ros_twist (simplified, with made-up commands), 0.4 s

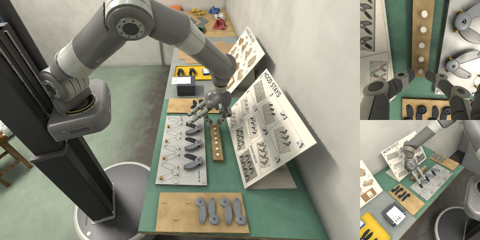R 613 -81 861, -2 1 -100, -95 32 3, 19, tips 0 -22 176, 30 124 157, 0 20 178, -30 124 158. Base. Camera 307 -674 1485, 16 71 -68, 96 -27 -6

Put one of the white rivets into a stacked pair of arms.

twist: {linear: {x: -0.001, y: -0.001, z: -0.031}, angular: {x: -0.01, y: -0.02, z: 0.00}}
gripper: {position: 0.020}
thumb: {thumb_x: 0.000, thumb_y: 0.000, thumb_z: 0.000}
index: {index_x: 0.000, index_y: 0.000, index_z: 0.000}
middle: {middle_x: 0.000, middle_y: 0.000, middle_z: 0.000}
ring: {ring_x: 0.000, ring_y: 0.000, ring_z: 0.000}
cmd_vel: {linear: {x: 0.000, y: 0.000}, angular: {z: 0.000}}
